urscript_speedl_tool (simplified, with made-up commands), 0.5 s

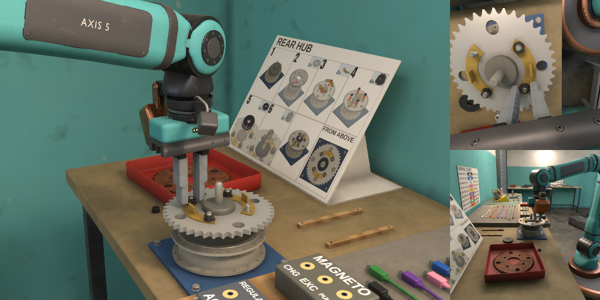R -51 334 783, 0 100 0, -84 0 -55, 18. Base. Camera 438, 0 32 95, 100 0 0

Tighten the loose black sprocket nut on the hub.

speedl(in_tool([-0.001, 0.000, 0.000, 0.00, 0.00, 1.57]), a=5)
rq_move(254)
set_base([0.000, 0.000, 0.000])
